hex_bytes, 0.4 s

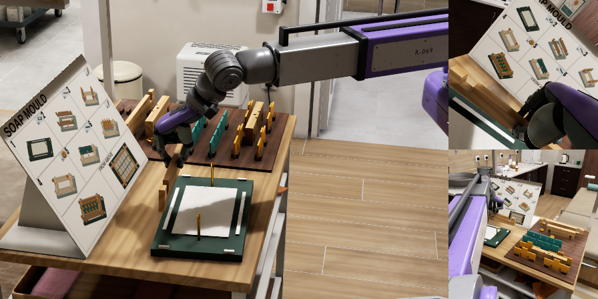R -100 741 1403, 4 100 0, -99 4 12, 8, tips 15 36 123, 22 59 121, 4 59 121, -9 31 78, -18 32 70. Base. Camera 851, 0 45 89, 100 -1 0

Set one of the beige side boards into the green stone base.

9707B59177FC7EB7E9FFF800800800800800800800800800800800800800800800800800800
